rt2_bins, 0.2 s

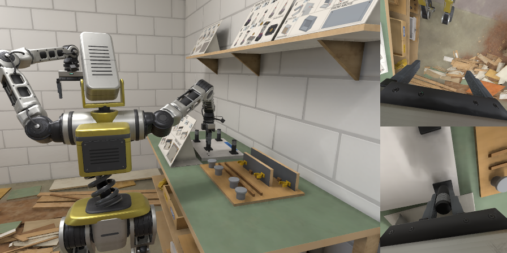R 420 -574 947, 0 0 -100, -100 7 0, 28. L 373 153 1246, 0 0 -100, 0 100 0, 110. Base. Camera -951 -53 1371, 94 -27 -22, -28 -96 1

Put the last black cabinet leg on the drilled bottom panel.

0 128 129 118 127 127 128 214 128 128 128 128 128 128 0 128 128 128
